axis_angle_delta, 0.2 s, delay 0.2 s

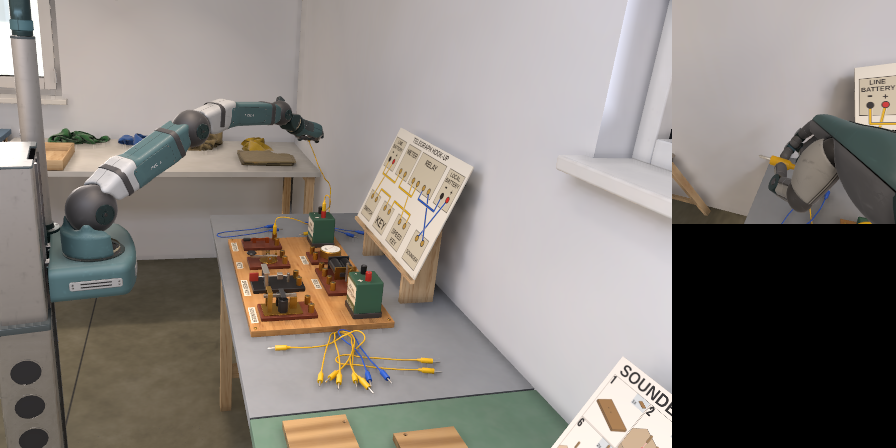R 778 475 333, 20 74 -64, 97 -24 2, 1, tips 19 35 107, 19 56 108, 7 45 63. Base. Camera 38 -1443 755, 39 86 -33, 92 -39 7

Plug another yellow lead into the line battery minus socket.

position: -5.3 -4.7 6.9; rotation: -0.45 0.55 -0.70 0.7; gripper: 0.0; thumb: 0.3 2.4 -1.7; index: 0.5 -2.2 -1.8; middle: 0.0 0.0 0.0
base: 0.0 0.0 0.0
